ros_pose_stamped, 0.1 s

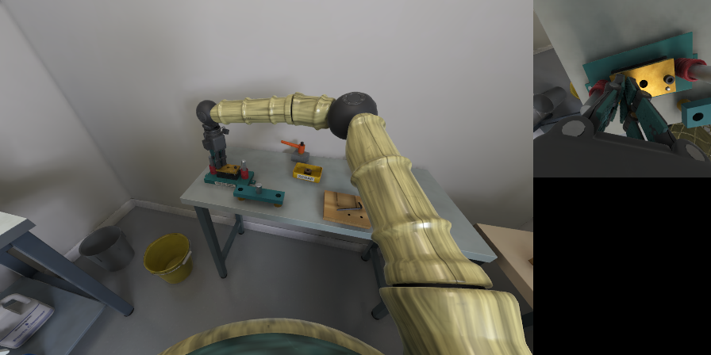R 830 131 938, 6 -2 -100, -79 -62 -3, 6. Camera 136 -9 1385, 78 -8 -62, -10 -99 0
pose: {position: {x: 0.8300, y: 0.1310, z: 0.9380}, orientation: {x: -0.898, y: 0.438, z: -0.029, w: 0.005}}
gripper: {position: 0.0056}

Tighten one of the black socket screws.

pose: {position: {x: 0.8302, y: 0.1307, z: 0.9380}, orientation: {x: -0.872, y: 0.489, z: -0.026, w: 0.006}}
gripper: {position: 0.0060}
